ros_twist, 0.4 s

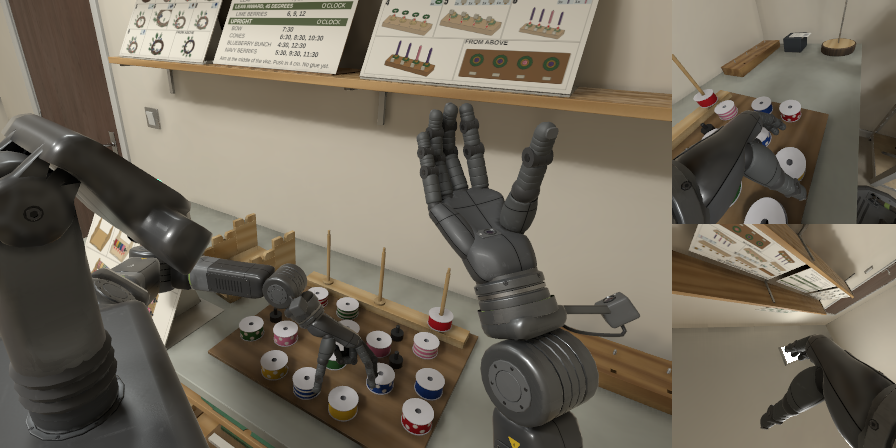R 367 -96 620, -7 7 99, 33 94 -5, 96, tips 15 -12 123, 21 106 124, 4 106 125, -13 107 122, -28 104 102. L 388 136 77, -21 -42 -88, -90 44 0, 92, tips 15 7 125, 24 -100 125, 6 -101 126, -10 -40 66, -21 -39 59. Base. Camera 39 -307 692, 53 73 -43, 82 -58 2

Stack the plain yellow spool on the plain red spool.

right_twist: {linear: {x: 0.000, y: 0.000, z: 0.000}, angular: {x: 0.00, y: 0.00, z: 0.00}}
right_gripper: {position: 0.096}
right_thumb: {thumb_x: 0.000, thumb_y: 0.000, thumb_z: 0.000}
right_index: {index_x: 0.000, index_y: 0.000, index_z: 0.000}
right_middle: {middle_x: 0.000, middle_y: 0.000, middle_z: 0.000}
right_ring: {ring_x: 0.000, ring_y: 0.000, ring_z: 0.000}
right_little: {little_x: 0.000, little_y: 0.000, little_z: 0.000}
left_twist: {linear: {x: -0.003, y: 0.001, z: -0.035}, angular: {x: 0.00, y: 0.00, z: 0.00}}
left_gripper: {position: 0.081}
left_thumb: {thumb_x: 0.000, thumb_y: -0.018, thumb_z: 0.000}
left_index: {index_x: 0.000, index_y: 0.025, index_z: 0.000}
left_middle: {middle_x: 0.000, middle_y: 0.021, middle_z: 0.000}
left_ring: {ring_x: 0.000, ring_y: 0.000, ring_z: 0.000}
left_little: {little_x: 0.000, little_y: 0.000, little_z: 0.000}
cmd_vel: {linear: {x: 0.000, y: 0.000}, angular: {z: 0.000}}
